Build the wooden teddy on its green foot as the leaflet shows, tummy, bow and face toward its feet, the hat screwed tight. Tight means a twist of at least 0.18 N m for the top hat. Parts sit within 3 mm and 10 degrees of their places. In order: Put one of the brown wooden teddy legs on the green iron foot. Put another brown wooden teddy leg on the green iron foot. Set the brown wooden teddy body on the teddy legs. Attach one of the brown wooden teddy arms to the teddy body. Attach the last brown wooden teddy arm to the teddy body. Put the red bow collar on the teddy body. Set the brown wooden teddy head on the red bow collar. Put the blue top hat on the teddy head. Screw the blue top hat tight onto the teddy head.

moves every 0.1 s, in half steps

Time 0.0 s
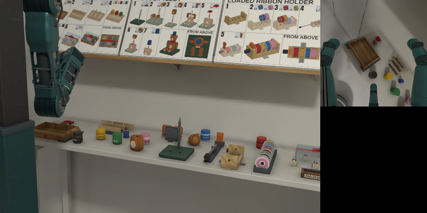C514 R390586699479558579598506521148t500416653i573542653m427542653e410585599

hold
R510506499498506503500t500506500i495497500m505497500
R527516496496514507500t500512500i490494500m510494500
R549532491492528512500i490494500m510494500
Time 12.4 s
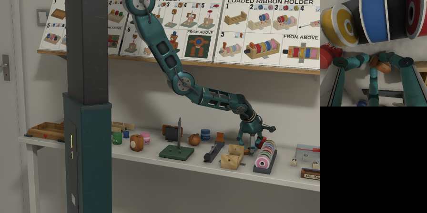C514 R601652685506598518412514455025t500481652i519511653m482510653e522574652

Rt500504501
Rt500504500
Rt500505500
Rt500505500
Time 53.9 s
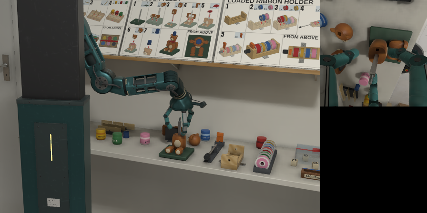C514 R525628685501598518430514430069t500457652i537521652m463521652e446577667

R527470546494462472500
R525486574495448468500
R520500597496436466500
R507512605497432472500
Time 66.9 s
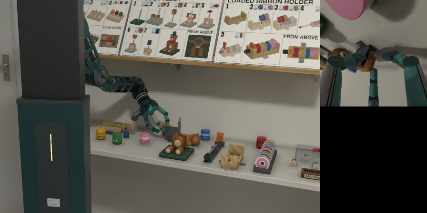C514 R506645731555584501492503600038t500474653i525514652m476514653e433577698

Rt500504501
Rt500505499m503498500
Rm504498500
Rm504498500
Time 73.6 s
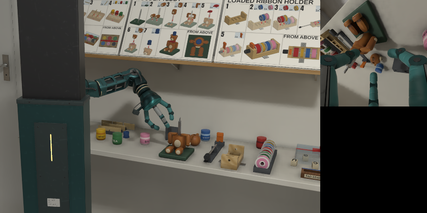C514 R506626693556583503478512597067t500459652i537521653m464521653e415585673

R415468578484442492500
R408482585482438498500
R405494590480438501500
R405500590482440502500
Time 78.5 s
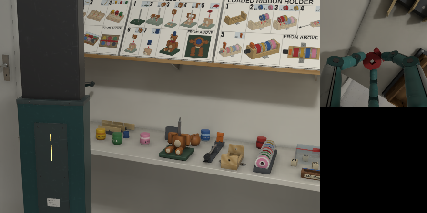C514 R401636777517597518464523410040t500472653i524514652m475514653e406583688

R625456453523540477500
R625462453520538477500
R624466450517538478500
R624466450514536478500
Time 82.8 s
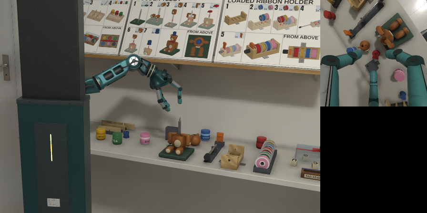C514 R515607695544590500410544499056t500464653i532518653m468518653e416585672

R500514500e498514499
R500530500e500532500
R500538500e500540500
R500532500e500536500
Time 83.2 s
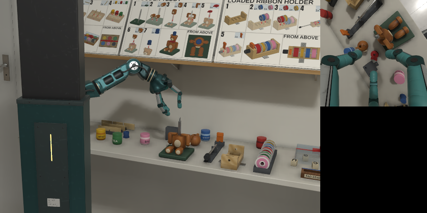C514 R515613695544590500410544499056t500464653i532518653m468518653e415590672

R500518500e500522500
hold
hold
hold
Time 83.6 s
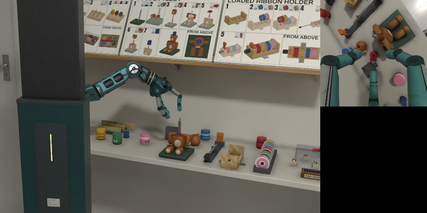C514 R515615695544590500410544499056t500464653i532518653m468518653e415593672

hold
R506510506508508503500t500497500i502501500m497502500
R510520514518518505500t500495500i504502500m496502500
R518534524529532510500
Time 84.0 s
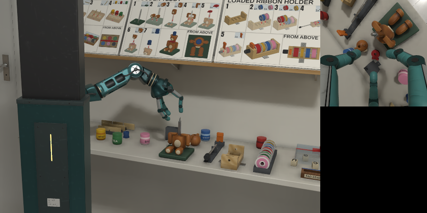C514 R516618697542591505410541512062t500460653i534520653m466520653e417593673

R523550530537544513500
R531560533541556515500
R534566532538564515500
R533562529527570518500
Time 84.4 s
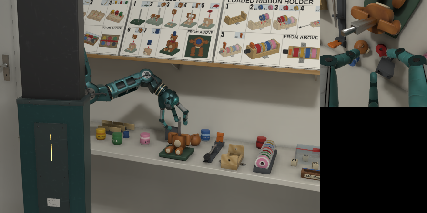C514 R523631704535593514422521558065t500459653i535520653m465520653e427591678

R531554523513572523500
R522542522500566529500
R512538522492556533500
R501540520491530535500
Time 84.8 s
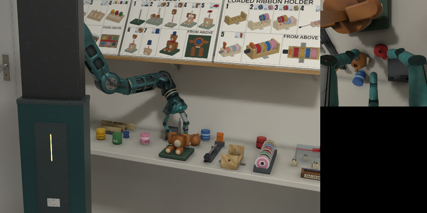C514 R526641708518598501452508587065t500459653i535520653m465520653e447583690

R496540517495506533500
R493534510500494526500
R496522507501492517500
R498512503501494510500
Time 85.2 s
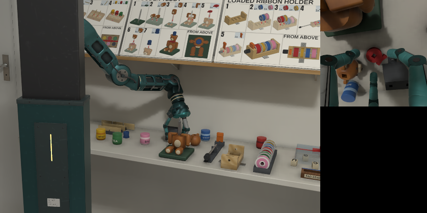C514 R525647710501600500449501586065t500459653i535520653m465520653e458575695

hold
hold
hold
R498508499t500505500i495497500m505497500
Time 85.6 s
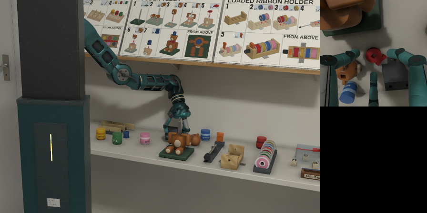C514 R525648710500600500448500586065t500459653i535520653m465520653e459574696

R498518499
R500524500t500505500
R500524500t500505500i495497500m505497500
R500520500t500505500i495497500m505497500
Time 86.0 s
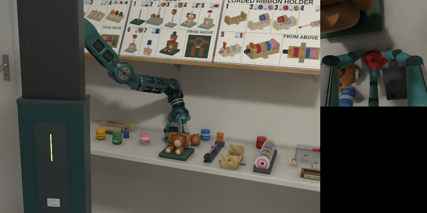C514 R525653710500600500448500586052t500465653i530517653m471517653e460573696

R500514500t500505500m505497500
Rt500505500i495497500m505497500
Rt500505500i495497500m505497500
Rt500505500m505497500
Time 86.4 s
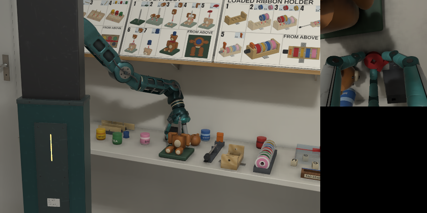C514 R525654710500600500448500586040t500471653i525514653m476514653e461572697

Rt500505500i495497500m505497500
Rt500502499i496498498m504498498
Rt500505497i492495496m508495496
hold
Ri493496497
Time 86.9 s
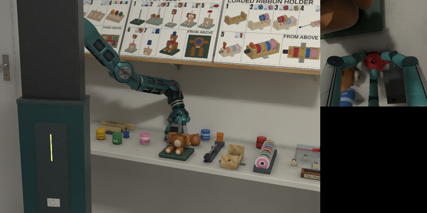C514 R525654710500600500448500586038t500472652i524514652m477513652e461572697

R500492500
R500482500t500505499
R500472500
R498468499
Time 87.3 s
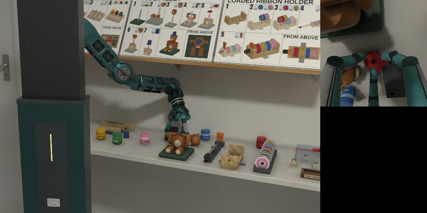C514 R525650710500600500448500586038t500472652i524514652m477513652e459574696

R498476499
hold
hold
hold
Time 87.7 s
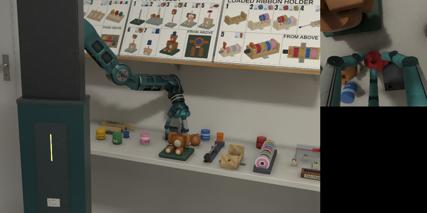C514 R525647710500600500448500586038t500472652i524514652m477513652e458575695

R499492497501504491500
R497480493502510482500
R500464488509518468500
R510452488518526454500
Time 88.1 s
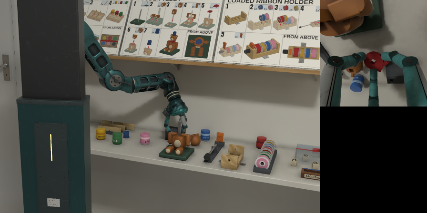C514 R525643709514599503455504589038t500472652i524514652m477513652e451580692

R519454493530536448500
R528460502540542447500
R532468506549544455500
R532474509556544465500
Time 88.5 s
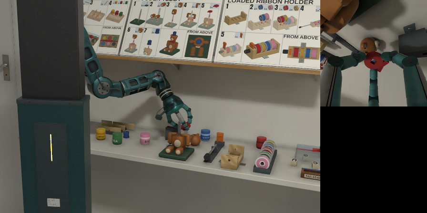C514 R532633710555581521486484598038t500472652i524514652m477513652e440587686

R530478505561546473500
R524480499564548480500
R519478493565550485500
R517480489565550492500
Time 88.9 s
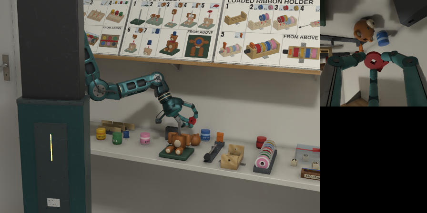C514 R538628709575559530515441579038t500472652i524514652m477513652e437588682

R515480484563552499500
R512482479562552505500
R509482475560552511500
R507484471559554515500
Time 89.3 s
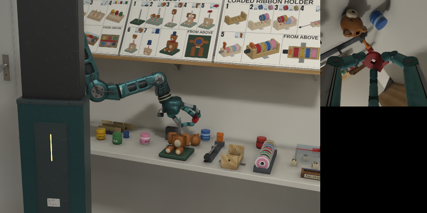C514 R541624704583550523542415533038t500472652i524514652m477513652e437589679

R505482470557556519500
R504480469553558521500
R502478468550560526500
R500478467548560529500
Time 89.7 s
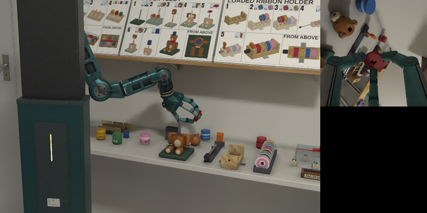C514 R541620697581558508558422477038t500472652i524514652m477513652e441588677

R498478467544560531500
R496476466541562532500
R493476467540564534500
R490476467538564537500
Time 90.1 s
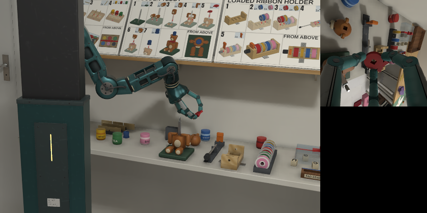C514 R540615690564576494552451430038t500472652i524514652m477513652e449584675

R488476468535564538500
R485476468535564538500
R480478472534566539500
R477480477531564540500
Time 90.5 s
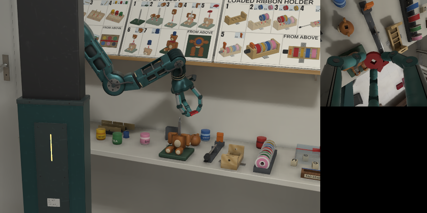C514 R536611684539591491525480405038t500472652i524514652m477513652e457580671

R469484485529562540500
R463488490524558540500
R462496499519550534500
R464508507513540528500
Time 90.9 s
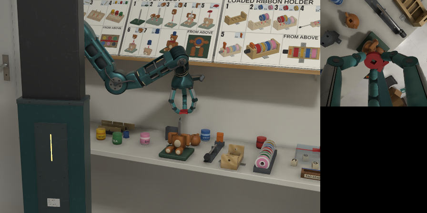C514 R527609682507600499482501402038t500472652i524514652m477513652e460578668

R473520508508526517500
R484526506503514509500
R493518503502506504500
hold
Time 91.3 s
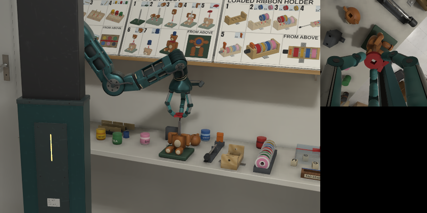C514 R524613684501600502472502404038t500472652i524514652m477513652e457580668

hold
hold
R500504500
R500508500
R500512500
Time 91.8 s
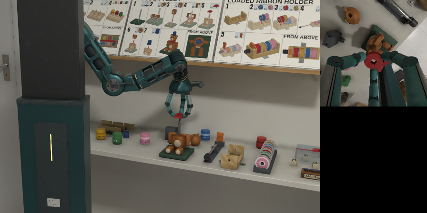C514 R524614684501600502472502404038t500472652i524514652m477513652e457580668

R500516500
R500518500
R500520500t500506498i494495498m507497498
R500522500
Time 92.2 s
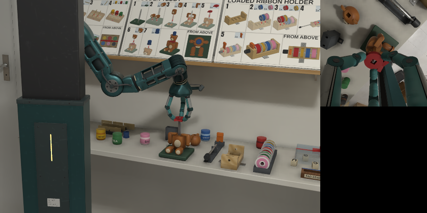C514 R524618684501600502472502404038t500473652i524514652m477513652e456581668

R500524500
R500526500
R500530500
R500534500
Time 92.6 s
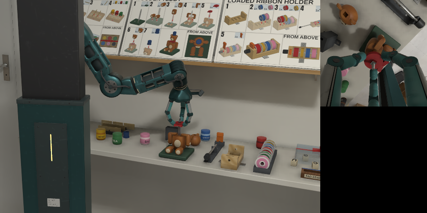C514 R524623684500600502472502404038t500473652i524514652m477513652e455581669

R500536500
R498534499
R500528500
R500520500
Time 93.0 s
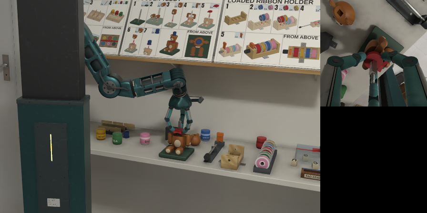C514 R524631684501600502472502404038t500473652i524514652m477513652e453582669

R499514502
hold
hold
R500502500t500504498i495496498m505497498
Rt500501500i498499500m502499500
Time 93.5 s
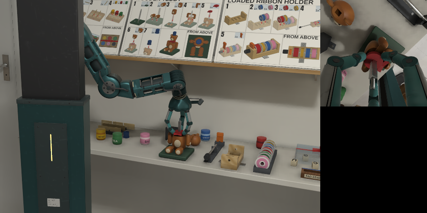C514 R524632684501600502472502404038t500473652i524514652m477513652e453582669

Rt500499500i501500500m499500500
Rt500499500i501501500m499501500
Rt500498500i502501500m498501500
Rt500498500i502501500m498501500
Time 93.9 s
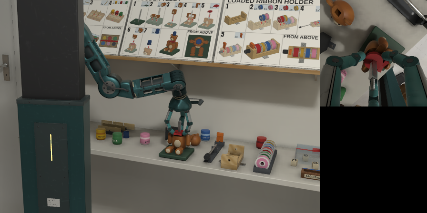C514 R524632684501600502472502404041t500471652i525515652m475514653e453582669

Rt500494500i505503500m494503500
Rt500489500i509505500m490506500
Rt500485500i513508500m486508500
hold
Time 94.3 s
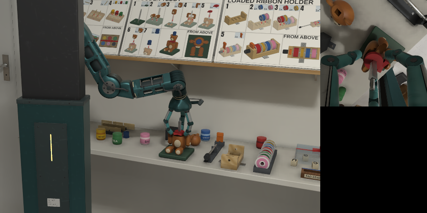C514 R524632684501600502472502404061t500460652i533519653m466519653e453582669

hold
hold
R500496500
R498480499
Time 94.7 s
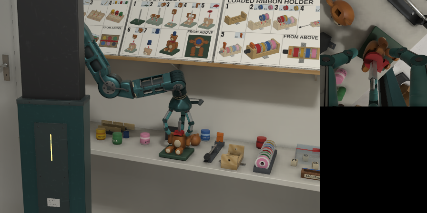C514 R524632684501600502472502404075t500454652i539523652m460523653e453582669

R500462500497498498500
R504458498489482491500
R507464497482466483500
R511474498475450476500
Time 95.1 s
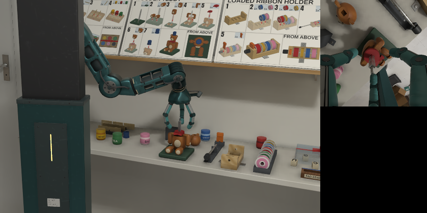C514 R525625683506600497481498402075t500454652i540523652m460523653e454582670

R514482500469440470500
R517488504467436466500
R517494507467434466500
R518498512467434466500
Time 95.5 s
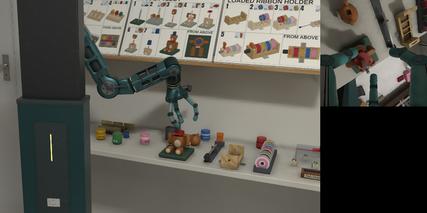C514 R529621683537591483527472408075t500454652i540523652m460523653e450584673

R520500520465434465500
R521502526465434465500
R521504530464434467500
R517506535462434467500
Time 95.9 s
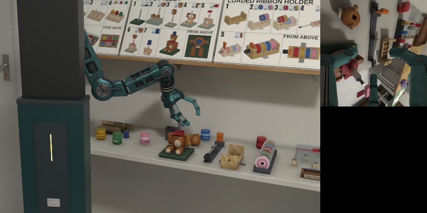C514 R534621688566574487554441440075t500454652i540523652m460523653e443587676

R517508540460436466500
R515510543459436468500
R512512547455436470500
R511512548452440475500
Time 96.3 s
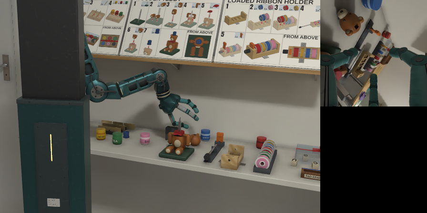C514 R538622698584554504554416491075t500454652i540523652m460523653e437589677

R509512549448442478500
R508510546444444483500
R506510542440446489500
R504508534437448494500
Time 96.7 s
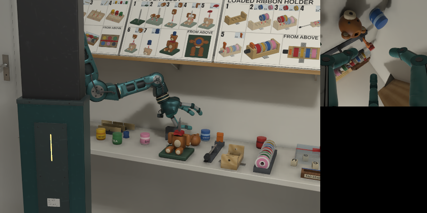C514 R540625708586548519535418546075t500454652i540523652m460523653e436589681

R503508528436450499500
R503508521436450503500
R502506516433452506500
R499506509434454509500
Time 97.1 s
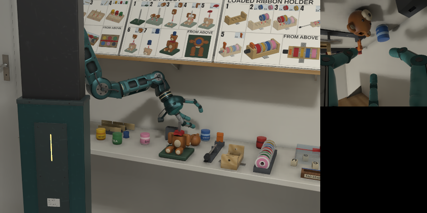C514 R540627713576560524510453588075t500454652i540523652m460523653e439587685

R498504506435454512500
R498506503435452515500
R499508502436452518500
R499510494438452521500
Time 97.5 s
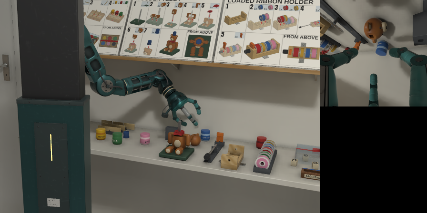C514 R540629714563576517482493598075t500454652i540523652m460523653e443585689

R500510493442450526500
R502514489448448528500
R502520487457450529500
R504524483471454529500
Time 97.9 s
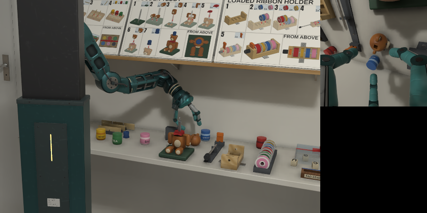C514 R540632711540591501441525577075t500454652i540523652m460523653e448582692

R507528483485460526500
R507530486496470521500
R505530489500482514500
R502518494503492507500
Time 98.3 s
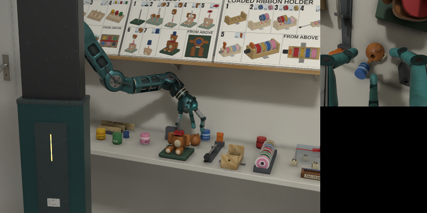C514 R540639708525597503422518559075t500454652i540523652m460523653e453580690

hold
hold
hold
R503514499t500503500i498499500m503498500
